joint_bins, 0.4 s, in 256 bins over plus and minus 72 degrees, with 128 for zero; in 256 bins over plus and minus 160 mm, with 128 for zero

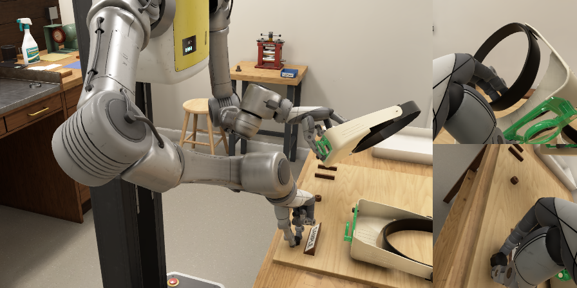R joints 34 67 -82 124 28 -27 8, 450 -208 889, 17 -4 -98, 27 96 0, 7, tips 16 35 134, 16 68 135, 7 48 68, -11 47 60. L joints 3 9 -57 115 -56 -76 101, 500 17 1023, 63 -29 -72, -72 -57 -40, 66, tips 12 -9 134, 25 -90 135, 7 -93 136, -11 -47 60. Torso joints 880. Base. Camera 571 -1009 1466, -33 85 -40, 93 36 0

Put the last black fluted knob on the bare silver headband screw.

134 134 129 138 134 124 130 0 127 127 128 128 128 128 128 128 128 128 128 128 128 128 128 128 128 128 128 127 128 128 128 128 128 128 128 128 128 128 128 128 128 128 128 128
